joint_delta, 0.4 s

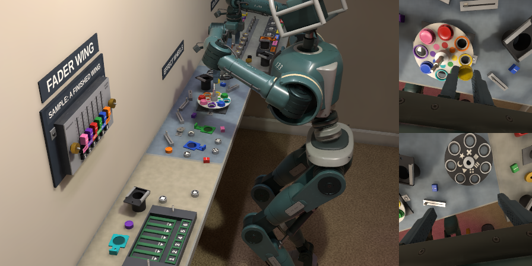R joints 122 78 -99 112 -75 108 -137, 363 -378 1018, -1 0 -100, -13 -99 0, 110. L joints 110 -12 -98 73 -68 85 -98, 390 -147 962, 0 1 -100, -1 -100 -1, 24. Torso joints 314. Base. Camera 6 1742 1885, 20 -83 -53, -97 -23 0

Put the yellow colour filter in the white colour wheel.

L465501472518470461511491 B500500500
